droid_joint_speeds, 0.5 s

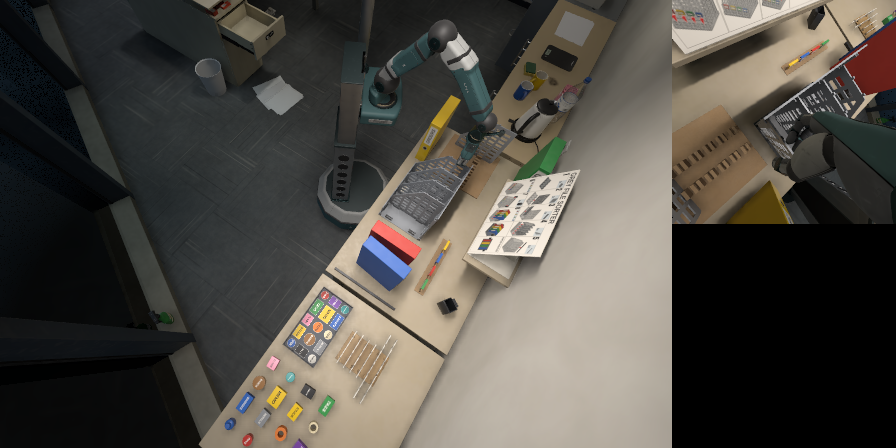R joints 35 24 108 50 75, 458 -235 1100, 19 58 -79, -28 -74 -61, 15, tips 17 46 122, 23 75 99, 4 76 105. Torso joints 761. Base. Camera -101 -1117 2286, -1 37 -93, 100 9 3

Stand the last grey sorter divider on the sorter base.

[-0.48, 0.15, -0.23, 0.07, 0.45, 0.85, 0.000, 0.000, 0.000, 0.000, 0.000, 0.000, 0.000, 0.000, 0.000, 0.000, 0.000, 0.000, 0.000]
